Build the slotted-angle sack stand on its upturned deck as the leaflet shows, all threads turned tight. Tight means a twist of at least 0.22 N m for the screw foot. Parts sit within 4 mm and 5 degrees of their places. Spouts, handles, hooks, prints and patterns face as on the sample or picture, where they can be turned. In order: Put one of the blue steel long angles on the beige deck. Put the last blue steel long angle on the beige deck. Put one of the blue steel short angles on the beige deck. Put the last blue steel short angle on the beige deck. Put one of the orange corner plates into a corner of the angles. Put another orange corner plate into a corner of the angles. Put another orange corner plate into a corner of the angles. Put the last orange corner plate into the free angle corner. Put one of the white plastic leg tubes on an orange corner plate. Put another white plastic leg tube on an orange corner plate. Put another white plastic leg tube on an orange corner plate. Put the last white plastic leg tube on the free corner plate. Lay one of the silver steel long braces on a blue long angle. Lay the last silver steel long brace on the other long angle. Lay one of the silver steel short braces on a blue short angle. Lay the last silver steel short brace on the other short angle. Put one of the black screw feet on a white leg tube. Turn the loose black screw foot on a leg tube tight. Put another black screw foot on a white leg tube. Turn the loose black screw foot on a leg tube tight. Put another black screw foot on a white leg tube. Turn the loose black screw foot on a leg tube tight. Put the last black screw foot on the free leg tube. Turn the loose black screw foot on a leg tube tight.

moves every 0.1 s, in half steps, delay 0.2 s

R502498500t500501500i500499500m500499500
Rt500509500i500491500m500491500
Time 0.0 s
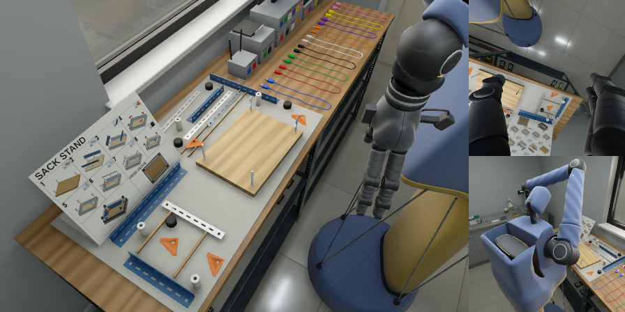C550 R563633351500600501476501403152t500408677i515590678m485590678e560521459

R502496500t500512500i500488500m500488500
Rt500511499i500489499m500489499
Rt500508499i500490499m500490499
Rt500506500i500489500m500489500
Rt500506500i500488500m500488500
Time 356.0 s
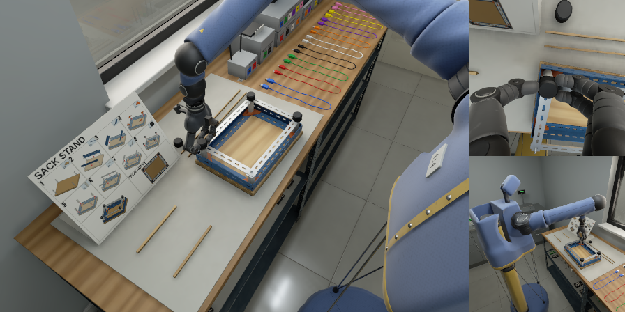C550 R466722447500600501556499583025t500476658i515522660m485525660e546579495

R502498496500600500500
R500498496498598502500e511532513
R500498496498598502500
R500498496500598502500
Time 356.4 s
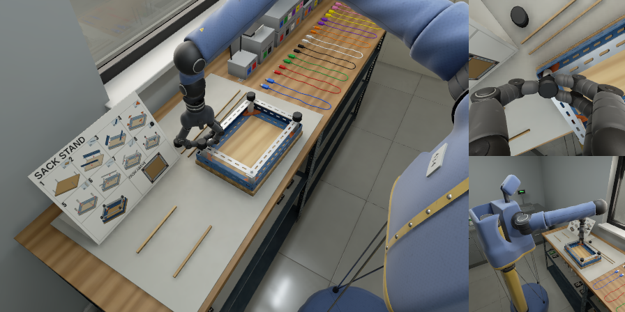C550 R466722448501600500597499525025t500476658i515522660m485525660e548586498

R500498496500592502500e508524508
R500498496500588502500e504506504
R498498496500590502500
R498498496502596502500
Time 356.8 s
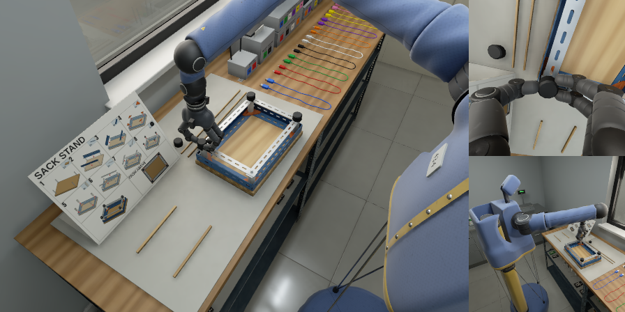C550 R467722448501600499589499455025t500476658i515522660m485525660e551591500

R498498496502594502500e506524506
R498498496500588502500
R496498496500574502500
R496498496502556500500
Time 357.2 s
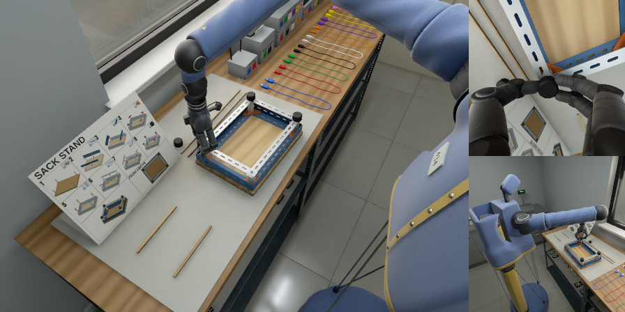C550 R467722448500600499539500408025t500476658i515523660m485525660e552595501

R496498496502544500500e496508498
R494498498502540500500
R496498498502540500500
R496498498502540500500
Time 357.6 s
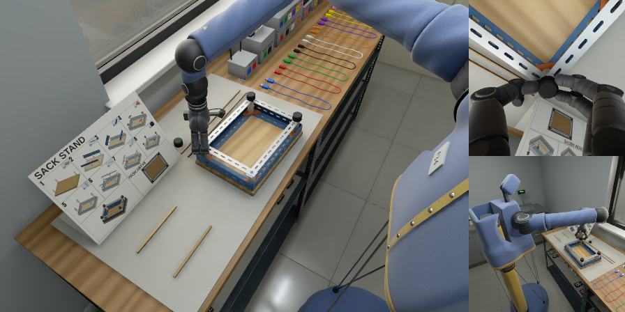C550 R468722448500600499495499400025t500476658i515522660m485525660e553598502

R496498498502540500500
R496498498502540502500e496494496
R494498498502540500500
R494498500502540500500
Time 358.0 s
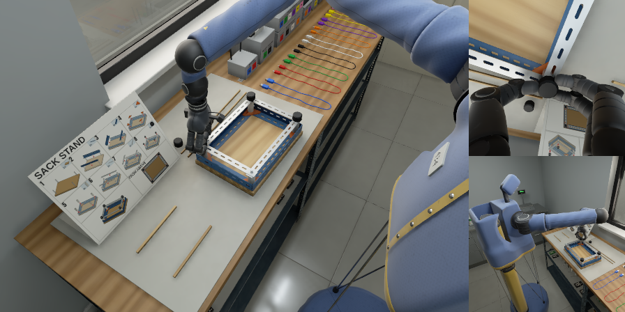C550 R468722447500600499466499406025t500476658i515522660m485525660e553600502

R496498500500540500500
R496498500500540500500e496498498
R496498500502540500500e485476489
R496498500502540500500e486478491
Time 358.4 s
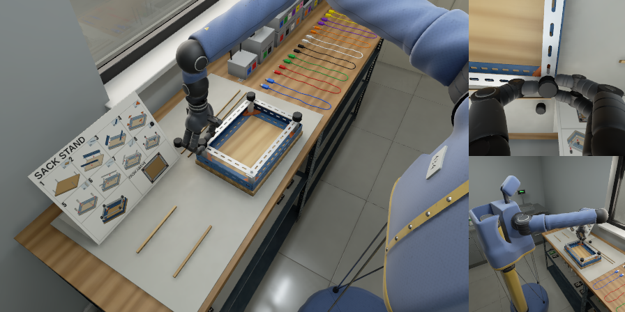C550 R468722447499600499439499421025t500476658i515522660m485525660e554600503

R496498500500540500500
R496498500500540500500
R496498502500540498500
R496498502502540498500
